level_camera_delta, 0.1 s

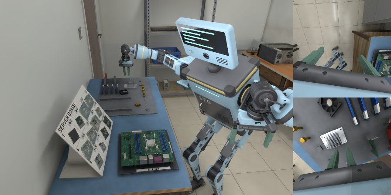R -171 643 1586, 0 100 -1, -99 1 16, 22. L 387 526 602, 1 100 0, -99 1 17, 110. Base. Camera 751, 0 48 88, 100 1 0

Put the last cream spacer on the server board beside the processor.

R505501553501500500500 L500500500 B500500500
